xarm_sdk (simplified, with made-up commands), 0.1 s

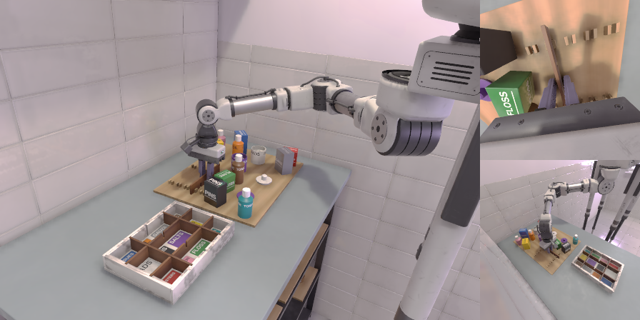R 772 -3 28, 1 0 -100, 99 17 1, 16. Base. Camera 140 711 562, 52 -74 -44, -80 -60 6
arm.set_servo_cartesian([771.8, -2.9, 28.1, 179.7, 0.0, 99.8])
arm.set_gripper_position(125)
base.move(0.0, 0.0, 0.0)

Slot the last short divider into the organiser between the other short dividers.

arm.set_servo_cartesian([771.9, -3.0, 28.4, 179.7, 0.0, 99.8])
arm.set_gripper_position(2)
base.move(-0.2, 0.1, 0.0)
